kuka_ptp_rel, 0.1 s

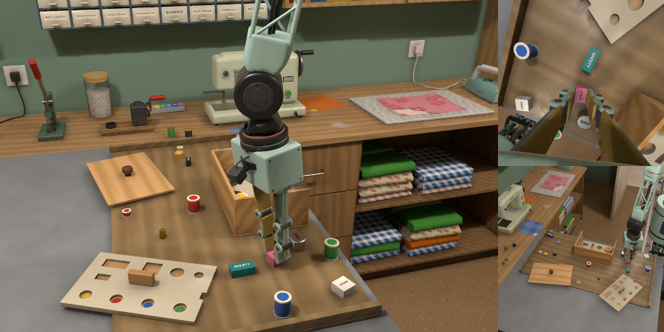R joints 24 45 124 -7 18 -36, 566 -251 49, -11 1 -99, 31 -95 -4, 26. Torso joints 238. Camera 826 510 622, -23 -87 -44, -97 26 0

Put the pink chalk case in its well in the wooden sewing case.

PTP_REL {A1 0.12, A2 -0.94, A3 0.05, A4 0.17, A5 0.85, A6 -0.56}
GRIP(21.5)
